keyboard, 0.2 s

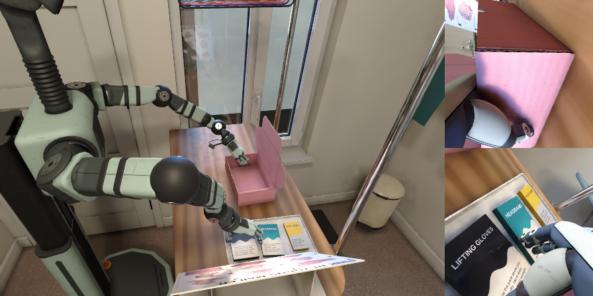R 81 763 505, -1 100 -1, 99 1 15, 81, tips 13 -14 102, 18 89 104, 3 91 105, -11 92 102. L 109 776 911, 57 82 7, -29 13 95, 4, tips 7 -30 104, 17 -46 104, 4 -48 104, -10 -50 102. Base. Camera 1661, 1 60 80, 100 -1 0

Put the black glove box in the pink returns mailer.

R> f9 thumb 0 2 1 index 0 1 -1 middle 0 -2 1 L> x4 thumb -1 -2 -1
